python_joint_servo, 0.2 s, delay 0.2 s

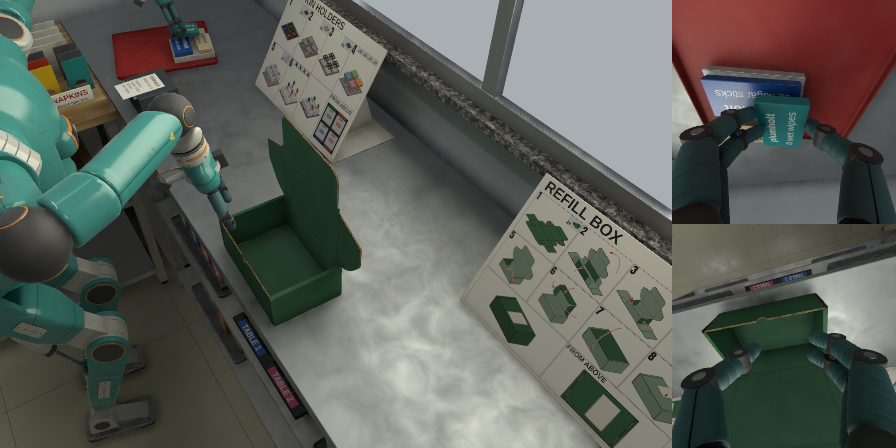R joints 151 107 -114 132 98 -78 -38, 417 -320 181, 23 1 -97, 0 100 1, 52, tips 0 -35 145, 12 35 146, -12 34 147. L joints 82 103 -77 70 115 -60 -109, 504 642 72, 26 0 -97, 4 100 1, 47, tips 0 31 145, 12 -36 147, -12 -30 146. Torso joints 390. Base. Camera 318 -1120 948, 26 65 -72, 93 -38 0
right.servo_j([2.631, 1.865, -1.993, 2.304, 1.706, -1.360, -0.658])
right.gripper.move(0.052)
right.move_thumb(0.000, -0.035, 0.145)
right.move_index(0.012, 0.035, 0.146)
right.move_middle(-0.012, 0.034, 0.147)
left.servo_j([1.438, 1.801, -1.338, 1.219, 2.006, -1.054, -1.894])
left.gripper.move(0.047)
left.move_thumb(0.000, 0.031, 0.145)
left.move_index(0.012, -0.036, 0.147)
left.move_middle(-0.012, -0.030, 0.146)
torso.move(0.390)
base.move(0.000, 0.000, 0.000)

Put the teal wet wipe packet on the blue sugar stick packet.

right.gripper.move(0.053)
right.move_index(0.012, 0.035, 0.147)
right.move_middle(-0.012, 0.034, 0.146)
left.servo_j([1.410, 1.835, -1.333, 1.379, 1.980, -0.985, -1.823])
left.gripper.move(0.032)
left.move_thumb(0.000, 0.018, 0.142)
left.move_index(0.012, -0.024, 0.144)
left.move_middle(-0.012, -0.022, 0.144)
